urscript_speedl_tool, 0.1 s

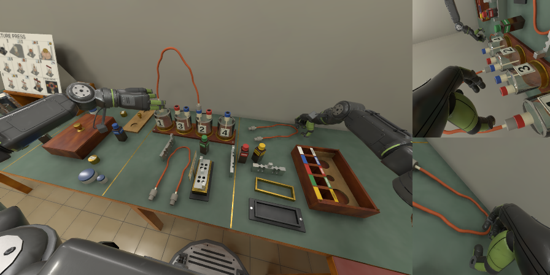R 466 468 505, 0 100 1, -7 -1 100, 17, tips 17 24 106, 17 70 108, 7 44 74, -10 40 66, -21 39 59. L -212 302 504, 31 45 84, -95 6 31, 54, tips 15 -12 124, 24 -81 125, 7 -81 125, -10 -40 64, -22 -40 57. Base. Head 13 45. Camera 509, 0 71 71, 100 0 0

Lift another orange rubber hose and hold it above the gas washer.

speedl(in_tool([0.000, 0.000, 0.000, 0.00, 0.00, 0.00]), a=5) # right
rq_move(208) # right
set_thumb([0.000, 0.000, 0.000]) # right
set_index([0.000, 0.000, 0.000]) # right
set_middle([0.000, 0.000, 0.000]) # right
set_ring([0.000, 0.000, 0.000]) # right
set_little([0.000, 0.000, 0.000]) # right
speedl(in_tool([-0.105, -0.194, -0.064, 0.13, -0.01, 0.12]), a=5) # left
rq_move(111) # left
set_thumb([0.000, 0.000, 0.000]) # left
set_index([0.000, 0.000, 0.000]) # left
set_middle([0.000, 0.000, 0.000]) # left
set_ring([0.000, 0.000, 0.000]) # left
set_little([0.000, 0.000, 0.000]) # left
set_base([0.000, 0.000, 0.00])
set_head([0.00, 0.00])
